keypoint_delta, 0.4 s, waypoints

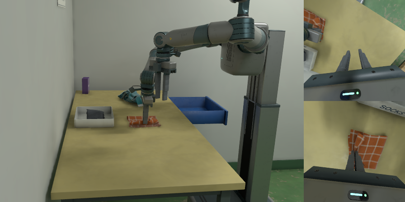R -18 553 1746, -3 98 21, -16 -21 96, 4. L 55 351 1487, 0 100 0, 70 0 -72, 34. Base. Camera 708, 1 24 97, 100 -4 0

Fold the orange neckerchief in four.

R500501500499499503501501494 L500500500 B500500500
